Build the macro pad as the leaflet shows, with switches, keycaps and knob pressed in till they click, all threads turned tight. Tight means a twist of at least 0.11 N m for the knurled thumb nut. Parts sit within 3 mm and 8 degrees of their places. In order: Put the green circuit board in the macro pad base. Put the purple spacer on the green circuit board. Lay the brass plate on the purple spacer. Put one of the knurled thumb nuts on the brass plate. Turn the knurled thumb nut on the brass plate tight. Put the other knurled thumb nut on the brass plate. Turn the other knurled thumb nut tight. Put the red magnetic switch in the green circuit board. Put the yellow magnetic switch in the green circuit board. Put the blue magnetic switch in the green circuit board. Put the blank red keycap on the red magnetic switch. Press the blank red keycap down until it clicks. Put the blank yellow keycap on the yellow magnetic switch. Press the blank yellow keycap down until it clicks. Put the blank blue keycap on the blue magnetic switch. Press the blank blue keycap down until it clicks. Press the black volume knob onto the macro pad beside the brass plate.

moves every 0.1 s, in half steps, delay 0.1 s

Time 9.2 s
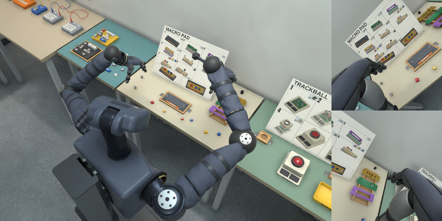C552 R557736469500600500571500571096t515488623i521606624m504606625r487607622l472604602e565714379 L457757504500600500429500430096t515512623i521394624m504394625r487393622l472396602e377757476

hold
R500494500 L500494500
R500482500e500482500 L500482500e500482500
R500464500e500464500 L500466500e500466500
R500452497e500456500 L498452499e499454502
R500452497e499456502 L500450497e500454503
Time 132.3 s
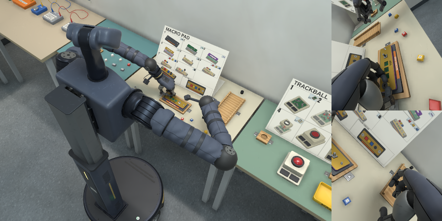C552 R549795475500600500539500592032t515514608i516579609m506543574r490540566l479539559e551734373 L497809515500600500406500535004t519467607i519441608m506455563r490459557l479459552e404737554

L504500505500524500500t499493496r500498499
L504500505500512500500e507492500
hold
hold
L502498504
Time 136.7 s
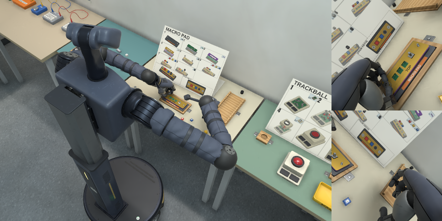C552 R549795475500600500539500592032t515514608i516579609m506543574r490540566l479539559e551734373 L496808516499600501409500457004t522467607i519441608m506456570r490460562l479460556e406755545

L503500500498598499500i503519487m500500497r500500497l500500498e492418538
L503500502500560497500
L502500504498520499500m500500497r500499497l500499498
hold
hold
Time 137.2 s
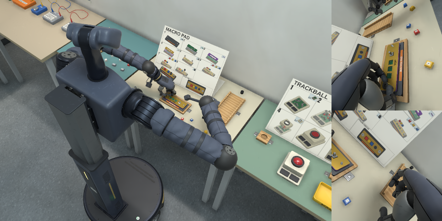C552 R549795475500600500539500592032t515514608i516579609m506543574r490540566l479539559e551734373 L497808515500600500401500513003t523466607i518441609m506456565r490460558l479460552e403740553

R492500504t501504499i501496499 L502498504t496485491i503515490m500499499
R486500509t501505499i501495499 Lt498495497i501506497m500499500
R483500510 L502496504t500501500i500499500m500500501r500500501
R483500510i501495500 L502492504t500502500i499498500
R482502511t501504499i501495500 L498470506500496500500t500504501i499496500
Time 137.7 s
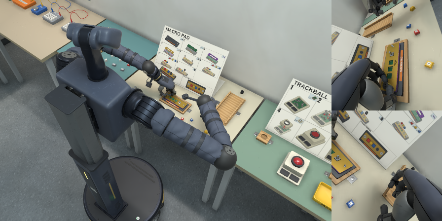C552 R546795477500600500539500592025t516519607i517574608m506543574r490540566l479539559e551736375 L497808516500600500401500513004t524467607i518440609m506456565r490459558l479459552e403740553

R477502515i500496500 L494448508500492500500t499504500i499495500e492470511
R451500529 L483446523500476500500t496507499i499491499m500501504r500500503l500500503
R421502546t500502500 L472454541500458500500t495505499m500500506r500501504l500501503
R403502558 L463468554500444500500t495504499m500500506
R398502561498498499500t500499500i500499500 L458480561500436500500i500499500m500500505l501502503
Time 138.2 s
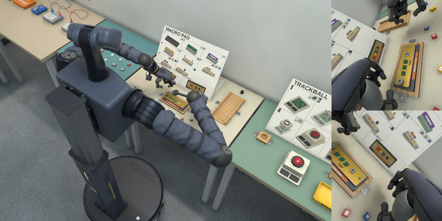C552 R532796485500600500539500592018t517523606i517570608m506543574r490540566l479539559e550748384 L493796523500600501401500489016t520475607i517431608m506457570r491460561l478460555e398736555

R398502561500492500500t500502500i501496499m500500499r500500499l500500499 L458486561500432500500r500500502e468506499
R398502561500488500500t500501500i500500499m500500501r500500501l500500501 L461486560500432500500t499500500m500500502l501501503e478502499
R399502560500484500500i500501500 L461486560499432502500r500500502l500500502e483502500
R399502560500480500500m500500501r500500501l500500501 L457484562499432502500r500500502e486502499
R398504561500476500500 L450480575502434501500e479496502
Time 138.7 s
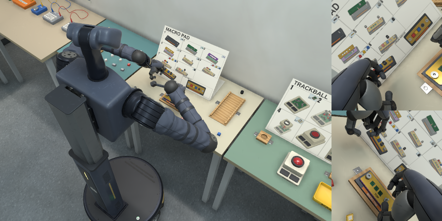C552 R504796502500600500529500596017t517524606i517569607m506543575r490540566l479539560e541769411 L481792539500600500427500432017t517476606i517430608m506457574r491460564l479462558e389737555

R398502561500476500500 L445480581502442501500r499500502l500499501e469492502
R399502560500476500500 L445480581502466501500r499499501e453478503
R399502560502474501500 L448480574e440474501
R399502560502474501500 L458484561500500500500e445480497
R399502560502476501500 L470488545
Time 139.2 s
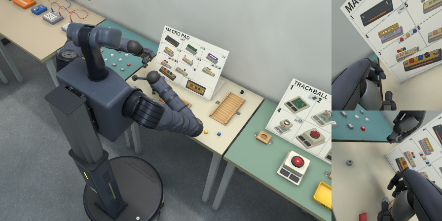C552 R476797519500600500506500600017t517524606i517569608m506543575r490540567l478539560e528775436 L467786561500600500454500411017t517476606i517430608m506457574r490460566l479461559e378733555

R403502558502480501500 L484492525
R411504554500484500500e443492567
R425514544500486500500e452492552 L500500500
R444526533502490501500
R470540517
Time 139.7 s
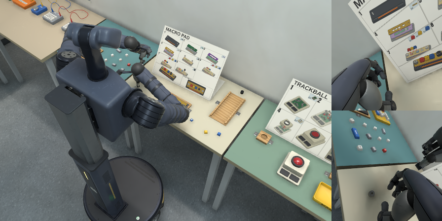C552 R452799534501600499489501599017t517524606i517569608m506543575r490540567l478539560e513774456 L464785565500600500454500411017t517476606i517430608m506457574r490460566l479461559e372731555

R489542505502498501500
R501526498
R503508500
hold
R498500499
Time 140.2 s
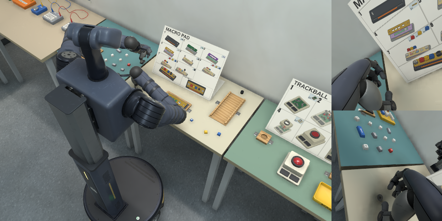C552 R450806535500600500487500599017t517524606i517569608m506543575r490540567l478539560e509776456 L464785565500600500454500411017t517476606i517430608m506457574r490460566l479461559e372732555

R500502497t500501500
R500516497t500503499i500498499m500500499r500500499l500500499
R498530499t500502500i500498500
R498534499t500502499i500497499
R500530500t501505499i501495499m500500497r500500497l501501498
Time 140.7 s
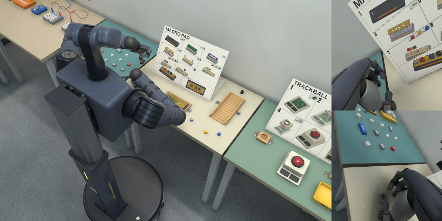C552 R449811535500600500487500599014t517526606i517568607m506543574r490540566l478539559e509777454 L464785565500600500454500411017t517476606i517430608m506457574r490460566l479461559e372732555

R500518500t501500500i500499500m500501500r499500500l501500500
Ri499501501m500500501r500500501
Rt500497501m500500502
Ri500502501l500500501
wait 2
Rt500505500i500495500
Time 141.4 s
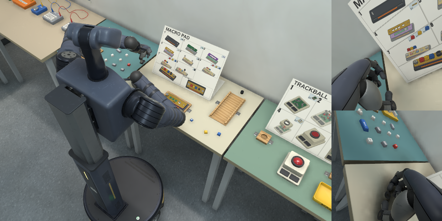C552 R449814535500600500487500599014t518526606i517567608m506543574r490540566l479539560e508778453 L464785565500600500454500411017t517476606i517430608m506457574r490460566l479461559e372732555

hold
hold
Rt500502500i501495500
Ri501495500
Rt500502500i501495500
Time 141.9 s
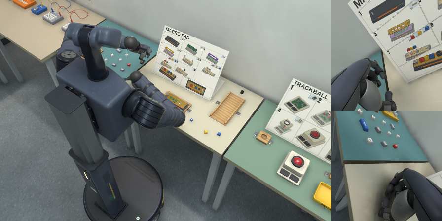C552 R449814535500600500487500599006t518531606i518561608m506543574r490540566l479539560e508778453 L464785565500600500454500411017t517476606i517430608m506457574r490460566l479461559e372732555

Rt500499499i500499499
Rt500503498i500497498m500500498r500501498l500500498
Rt501506497i501495496m500500497r500500497l501500497
Rt501507497i501494497m500500497
R500498500t501507498i501492497m500500497r500500497l501501497
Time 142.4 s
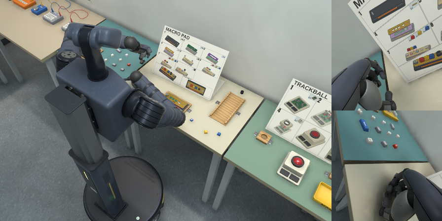C552 R449814535500600500487500599004t518533606i518559607m506543572r490540564l479539558e508778453 L464785565500600500454500411017t517476606i517430608m506457574r490460566l479461559e372732555

R500496500m500500497r500500497
R500490500m500500497l500500498
R500484500t501507497m500500497r500500497l500500498
R500480500
R498476499m500500497r499500497l500501498
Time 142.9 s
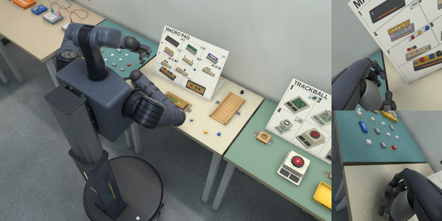C552 R449811535500600500487500599004t518533606i518559608m506543567r491540560l479540554e508778454 L464785565500600500454500411017t517476606i517430608m506457574r490460566l479461559e372732555

R498480499
Rm500500497r500501498l500501498
hold
hold
R504474498m500501499r499501499l500501499e510488510
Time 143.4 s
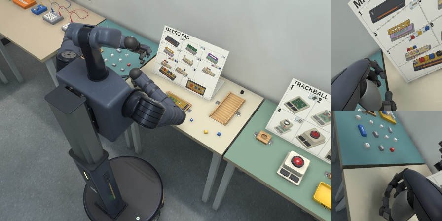C552 R449808535500600500487500599004t518533606i518559608m507544564r490541557l479541552e508777455 L464785565500600500454500411017t517476606i517430608m506457574r490460566l479461559e372732555

R511450495500498500500
R531454485500496500500
R553470472500492500500t500507497m500501500r500502499
R578484458500488500500
R597494449500484500500
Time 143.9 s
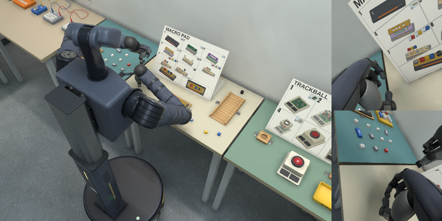C552 R458799530500600500483500599004t518533606i518559608m506545563r490543556l478542551e516774454 L464785565500600500454500411017t517476606i517430608m506457574r490460566l479461559e372732555

R607500445500480500500
R609500443497476500500
R609500443497476500500
R607500445500476500500
R607500445500476500500
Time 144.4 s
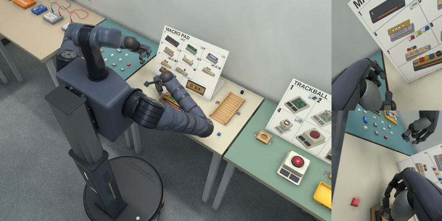C552 R487799515500600500463500593005t518533606i518559608m506545563r490543556l478542551e539767431 L464785565500600500454500411017t517476606i517430608m506457574r490460566l479461559e372732555

R607500445500478500500
R604500447500480500500
R596502451499484502500
R580508459499488502500
R560516469498490499500e513472462
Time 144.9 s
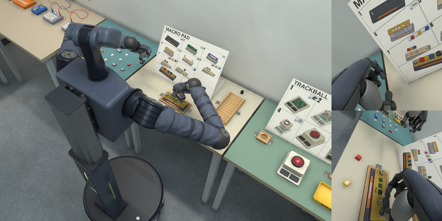C552 R515799501500600500447500585005t518533606i518559608m506545563r490543556l478542551e552754407 L464785565500600500454500411017t517476606i517430608m506457574r490460566l479461559e372732555

R533528482
R512534494
R501524498
R500508500
hold
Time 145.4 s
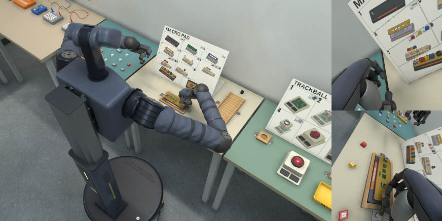C552 R521805497500600500444500583005t518533606i518559608m506545563r490543556l478542551e553751402 L464785565500600500454500411017t517476606i517430608m506457574r490460566l479461559e372732555

hold
R499502502
R498504503
R499506502
R500506500
R499504502
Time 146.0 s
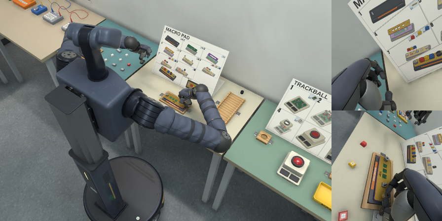C552 R521806498500600500444500583005t518533606i518559608m506545563r490543556l478542551e553752402 L464785565500600500454500411017t517476606i517430608m506457574r490460566l479461559e372732555

R498502503
R498500499
R500500497
R502500497
R502500497
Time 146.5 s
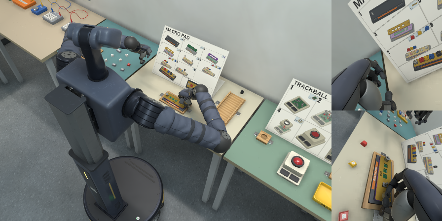C552 R521807497500600500444500583005t517533606i518559608m506545563r490543556l478542551e553752402 L464785565500600500454500411017t517476606i517430608m506457574r490460566l479461559e372732555

R503500500
R502502501
hold
R499502502
hold
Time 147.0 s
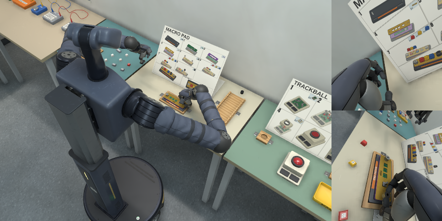C552 R521807498500600500444500583004t517533606i518559608m506545563r490543556l478542551e553752402 L464785565500600500454500411017t517476606i517430608m506457574r490460566l479461559e372732555

R498500499
hold
hold
R500498500502514501500t501506497
R501500498500534500500t501505497
R500502497500562500500i502493496e471542471
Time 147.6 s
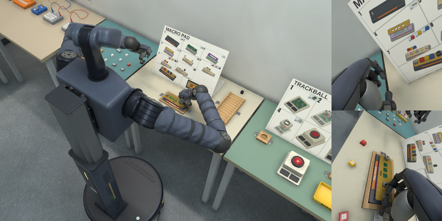C552 R521808498500600500448500585005t517533607i518559608m506545563r490543556l478542551e552752401 L464785565500600500454500411017t517476606i517430608m506457574r490460566l479461559e372732555

R500504497500584500500t500504498e439586468
R501504496500600500500e427594481
R499504494498610499500t501505497
R498502496498614499500t501506497
R498502496498614499500i500492496
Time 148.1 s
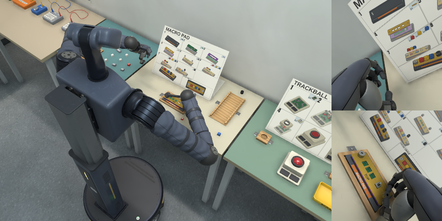C552 R521808497500600500525500597005t517533606i519559608m506545563r490543556l478542551e538770396 L464785565500600500454500411017t517476606i517430608m506457574r490460566l479461559e372732555

R497502498498614499500
R497502498498612499500
R497502498498578499500
R497502500498534499500
hold
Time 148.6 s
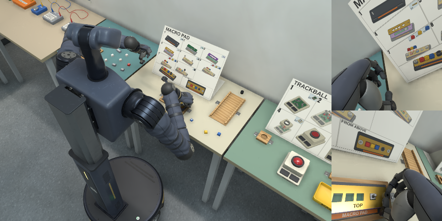C552 R521808496500600501594500534005t517533606i518559608m506545563r490543556l478542551e516788413 L464785565500600500454500411017t517476606i517430608m506457574r490460566l479461559e372732555

hold
R500502500497488500500t501505498i501493497
R502502501497470500500t501502499i501497499
R502500504499434502500t499500500i500501500e558468448
R502500504500402500500t500498500i500502500
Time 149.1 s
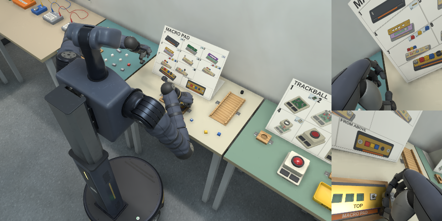C552 R521808496500600500589500546005t518533607i518559608m506545563r490543556l478542551e521785409 L464785565500600500454500411017t517476606i517430608m506457574r490460566l479461559e372732555

R502500504502388501500t499497500i499503500
R502500504500384503500t500497500
R500498503500388503500
R498496503502394501500t500501500i500502500m500499504r500498504l500499503
R499496504502400501500t500501500m500499506e561426508
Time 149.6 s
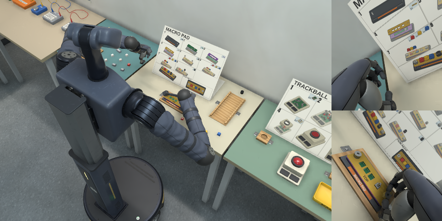C552 R521808497500600499515501599010t517529607i518563608m506545563r490543556l478542551e539769396 L464785565500600500454500411017t517476606i517430608m506457574r490460566l479461559e372732555

R500498503500404503500m500500506r500498507l501498506
R502498501502422504500m500500506r500500504l500499504
R500498503503458502500m500499505r500500504l500500503
Rm500499504r500500502l500500502
R498498499500498500500r500500502
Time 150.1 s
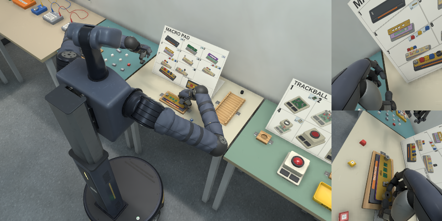C552 R521808498500600500445500583009t517530607i518564608m506544572r490541563l478540557e549757401 L464785565500600500454500411017t517476606i517430608m506457574r490460566l479461559e372732555

Rr500500502
R500500500500504500500t500505500i500494500r500499502l501499502
R500500500500516500500
R501500498500536500500t500502499i500499499e486518482
R498500499500568500500t501505497i501496497m500500499r500500499l500500499e451562472
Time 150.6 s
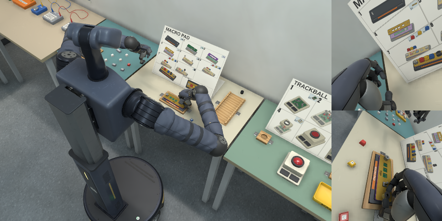C552 R521807498500600500451500587005t517532607i518560609m507543574r490540566l479539560e548759399 L464785565500600500454500411017t517476606i517430608m506457574r490460566l479461559e372732555

R498502499500594500500t502510494i502491494m500500497r500500497l501500497e420592474
R500500497500608500500t502515492i502487492
R500500497498614499500i502488493m500500497r500500497l501501497e409584515
R500498497500616497500i503487493m500500497r500500497l501500497
R500498497500618497500t502514493m500500497r500500497
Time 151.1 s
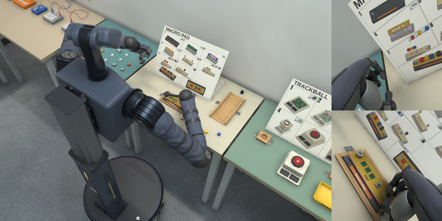C552 R521808497499600500531501595004t517533606i518560607m507543571r490540563l479539557e531777397 L464785565500600500454500411017t517476606i517430608m506457574r490460566l479461559e372731555

R498500499500618500500t502513494i502488494m500500497r500500497l500500498
R497500500500606500500m500500497r500500497l500500498
R497498500498562499500t502512494i499489494m500500497e453518557
R500498500498520499500t502511494i502490494m500500497r500501498l500501498
Rt502510495i502491495
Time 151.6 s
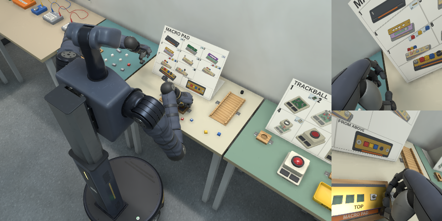C552 R521808496500600501595500532003t517533606i518560608m507544566r490540559l479539553e508791414 L464785565500600500454500411017t517476606i517430608m506457574r490460566l479461559e372731555

Rt502509496i502492496m500501498
R502500501498498499500t501506497i501494497m500501499
R500500503498488499500t500502499i500498499m500500501
R502500504499468502500t499499500i499501500
R503500502499432502500t500498501i500503500
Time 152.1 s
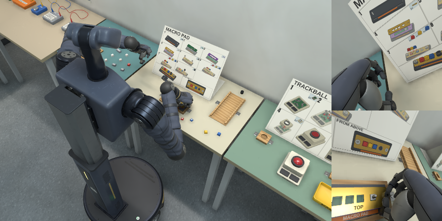C552 R521808496501600500594499534004t518533607i518560608m507544563r491541558l479540552e508791413 L464785565500600500454500411017t517476606i517430608m506457574r490460566l479461559e372731555

R503500502500400500500t500497501i500503500e587456425
R503500502500386500500t500498500
R502500504500384503500
R499498504500386503500t500500499
R498498503500388503500i500501500m500499503r500500502l500499502
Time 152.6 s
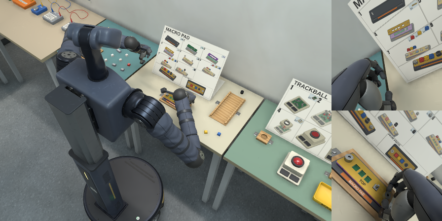C552 R521808497501600499533501594009t518529607i518563608m507544565r491541558l479540552e530778398 L464785565500600500454500411017t517476606i517430608m506457574r490460566l479461559e372732555

R499498502500394503500m500499505r500499504l500498503
R500498503503400502500m500500506l500499505
R500498503503430502500m500501506r500500506
R500498500502470501500r499501504
R498498499m500500503r499501503l500500502
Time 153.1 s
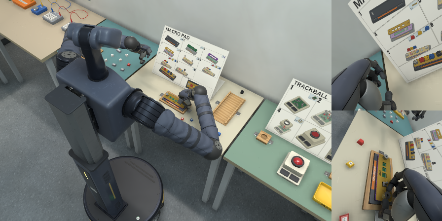C552 R521808498501600500445500584009t518530607i518564608m507543572r491540563l479539557e545763401 L464785565500600500454500411017t517476606i517430608m506457574r490460566l479461559e372732555

Rr500500502
R500500500t500502500i500498500l500500502
R502502501499508502500t500505500i500495500r500500501
R500500500499520502500i500495500
R498500499500550500500t500500499i500499499e469532477
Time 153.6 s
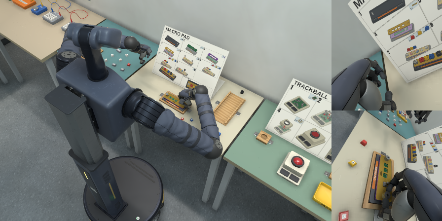C552 R521808498500600500446500584007t518531607i518562608m507543574r490540566l478539559e545764401 L464785565500600500454500411017t517476606i517430608m506457574r490460566l479461559e372732555

R498500499501584498500t501505497i501496497m500500499r500500498l501500499e435566470
R500500497500606500500t502511494i502490494m500500497r500500497l501501497
R500500497500614500500t503516492i503487493e413576503
R498498499500616497500t502514493m500500497r500500497l501500497
R498498499500616497500t503515493m500500497r500500497l501500498
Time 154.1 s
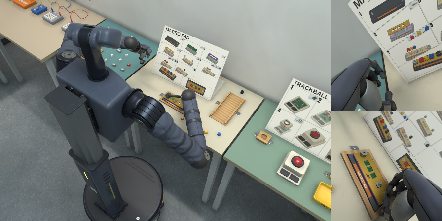C552 R522808497499600500531501595004t517533606i521559607m507543571r490540564l479540557e524783398 L464785565500600500454500411017t517476606i517430608m506457574r490460566l479461559e372732555

R497498500501616498500t503514493m500500497l500500498
R497500500500616500500t504513493i498489494m500500497r500500497l500500498
R494500501498586499500t504512494m500500497l500500498
R496498502498540499500t504511495i498490495m500500497r500501497l500501498
Rt504510495i501491495m500500497r500501497l500501498
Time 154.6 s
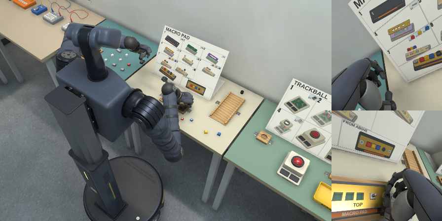C552 R521808496500600501594500535003t516533606i519559608m507543567r490540560l479540554e504793413 L464785565500600500454500411017t517476606i517430608m506457574r490460566l479461559e372732555

Ri501492496
Rt502508495i501493496m500501498
R500500503498492499500t501504498i501496498m500501500
R502500501500482500500t499500500i500499500m500500501r500500501l500500501
R502500501499452502500t500498500i500501500e544486460
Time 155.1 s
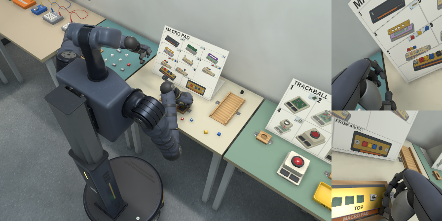C552 R521808496500600500594500533004t518533606i518560608m507544564r490541557l478541552e503793414 L464785565500600500454500411017t517476606i517430608m506457574r490460566l479461559e372732555

R502500504499414502500t500497501i500503500
R502500504500390500500t500497501
R500500503500384500500t500498500
R499498502502384501500
R499498502500384503500t500501499i500501500m500500504r500500502l501499502
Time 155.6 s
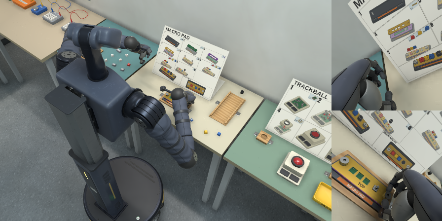C552 R521808497501600499543501590009t518529607i518563608m507544565r490541558l478541553e523783399 L464785565500600500454500411017t517476606i517430608m506457574r490460566l479461559e372732555

R500500503500386503500m500500506l501499504
R500500503500390503500m500500506r500499506l500499503
R500498503503416502500m500500505
R500496503503460502500r500500504l500500502
Rm499500502r500500502
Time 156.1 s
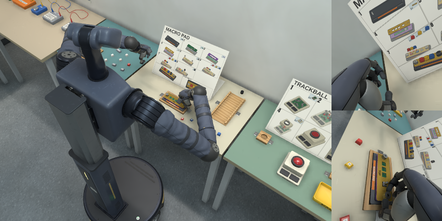C552 R521808498501600500448500585009t518530607i518563608m507543572r490540563l478539556e542767400 L464785565500600500454500411017t517476606i517430608m506457574r490460566l479461559e372732555

R498500499499498502500
Rm500500501l500500502
R500500500500500500500
R500500500500506500500t500505500i500495500r500500501
R502500501500518500500
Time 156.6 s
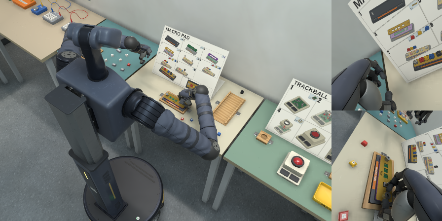C552 R521808498500600500444500583008t518530607i518564608m506543574r490540565l478539559e543766401 L464785565500600500454500411017t517476606i517430608m506457574r490460566l479461559e372732555

R502500501500544500500t500501500i500500499e469530482
R501500498498578499500t500504497i500497497m500500499r500500499e445554474
R500502497498602499500t501510494i502492495m500500497r500500497l501500498
R501500498501612498500t502515492i503487493e417568498
R501498498501616498500t503515492i503487493m500500497r500500497l501501497
